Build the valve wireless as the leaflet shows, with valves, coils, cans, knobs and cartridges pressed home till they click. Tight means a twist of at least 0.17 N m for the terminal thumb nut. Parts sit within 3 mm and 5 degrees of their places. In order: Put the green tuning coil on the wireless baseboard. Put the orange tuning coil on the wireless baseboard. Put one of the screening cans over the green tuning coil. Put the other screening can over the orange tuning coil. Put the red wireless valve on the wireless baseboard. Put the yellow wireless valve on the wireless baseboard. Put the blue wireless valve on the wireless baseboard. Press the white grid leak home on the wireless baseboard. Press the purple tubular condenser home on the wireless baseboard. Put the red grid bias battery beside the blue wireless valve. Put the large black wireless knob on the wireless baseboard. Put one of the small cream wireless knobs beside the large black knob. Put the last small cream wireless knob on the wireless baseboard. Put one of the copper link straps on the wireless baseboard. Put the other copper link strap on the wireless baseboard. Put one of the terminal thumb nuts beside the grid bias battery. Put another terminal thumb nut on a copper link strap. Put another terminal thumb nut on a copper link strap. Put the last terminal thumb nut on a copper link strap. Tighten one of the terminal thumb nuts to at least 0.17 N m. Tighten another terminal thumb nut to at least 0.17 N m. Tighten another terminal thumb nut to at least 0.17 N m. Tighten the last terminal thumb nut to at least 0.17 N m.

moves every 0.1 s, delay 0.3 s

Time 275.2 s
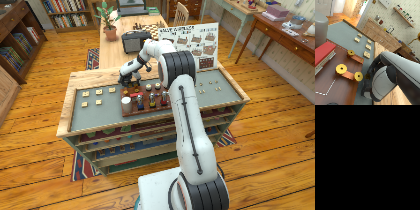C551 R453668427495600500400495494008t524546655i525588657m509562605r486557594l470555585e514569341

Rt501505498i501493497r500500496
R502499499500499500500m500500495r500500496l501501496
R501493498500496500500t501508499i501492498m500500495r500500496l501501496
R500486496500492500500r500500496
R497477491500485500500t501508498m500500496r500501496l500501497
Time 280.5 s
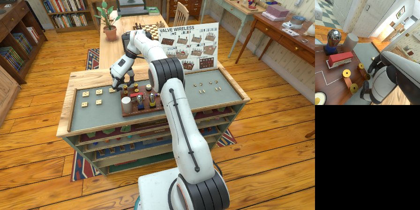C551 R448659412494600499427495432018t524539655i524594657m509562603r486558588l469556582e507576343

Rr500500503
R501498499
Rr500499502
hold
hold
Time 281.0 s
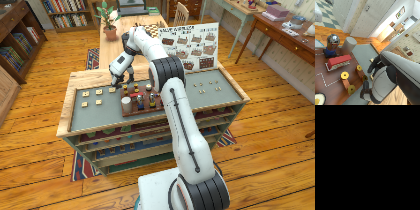C551 R448654412494600499427495432017t524539655i524594657m509562605r486558593l469556584e507575342

Rt500496505i498506507
Rt500482517i496522518
Rt501467522i497541520
Rt499458515i499540511
Rt497464503i501528500
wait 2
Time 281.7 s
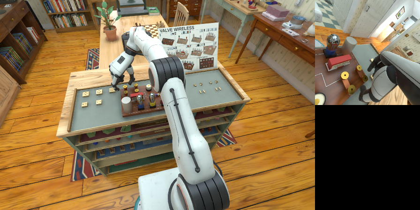C551 R448654412494600499427495432049t524520672i520620676m509562605r486557594l469556584e507575342

hold
R501495500500504499500t500502501i500497501
R501491501500510499500t500508502i500492501
R501485503500517498500t500512501i500489500
R501482505500522498500t500513501i500490500
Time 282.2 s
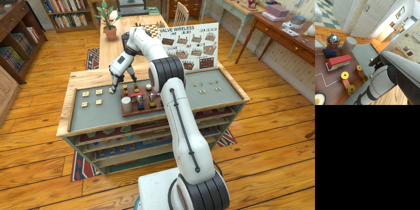C551 R448654412494600499427495432097t521485675i521645677m509562605r486557594l469556584e507575342

R501482507500523498500i500491500
R501486507500521498500i500489500
R501495505501517499500t500502498i500490500
R501503502501512499500t500508499i500490499
R502504500501506500500t500510500i500489500
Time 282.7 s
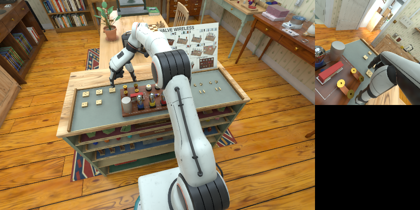C551 R448648414498600499409498459074t522501679i521630678m509562605r486557594l469556584e510566337

R501502500t500511500i500488500
R501501499t500511500i500495500
Rt500510500i500494500
R501500499t500510500i500495500
Rt500510500i500495500
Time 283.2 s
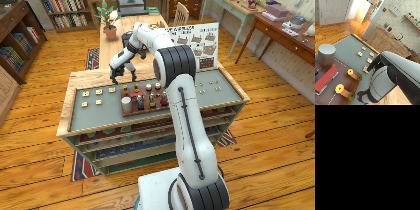C551 R448648416500600499403500477057t522509677i521614678m509562605r486557594l469556584e512561333

Rt500510500i500495500
Rt500509500i500495500
Rt500504500i500495500
Rt500500499i500499500
Rt500506499i501493499m500500499r500501498l501500499
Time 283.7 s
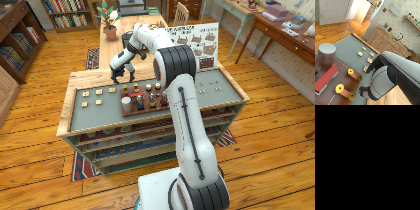C551 R448648416500600500403500477034t522527677i521604678m509562605r486557594l469556584e512561333

Rt500502500i500498500m499500501r500501500l501499501
Rt500507500i500493500
Rt499510500i499491500r500500501l500500501
Rt501510498i501489498m500500498r500500498l500501498
Rt500499500i500499500m501500500r500499500l500500499
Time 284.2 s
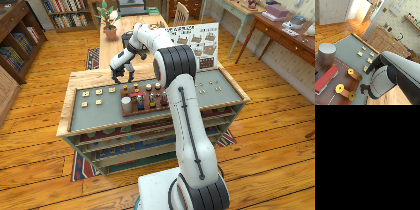C551 R448648416500600500403500477023t522535676i522597678m509562605r486557593l470556584e512561333

Rt500500501i500499501m500500501
Rm500500501r500500501l500500501
Rt500503500
Rt500510498i501489497m500500499r500501499l501500499
Rt500502500i499500500m499500500r500501500l501500500
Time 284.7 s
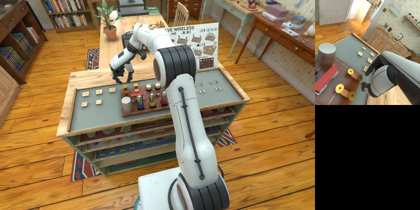C551 R448648416500600500403500477014t522541676i522590678m509562605r486557594l470555584e512561333

Rm500500501r500500501
Rm500500501r500500501
Ri500502500
R501500499
R501505500
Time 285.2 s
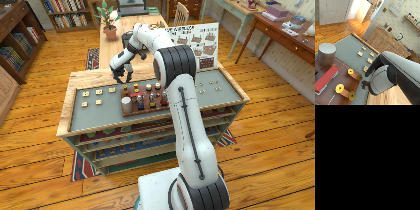C551 R448648416500600500403500477006t522546676i522586678m509562606r486557594l470556584e512561333

R501510500
R501512500
R499510499
R491506497
R485501495
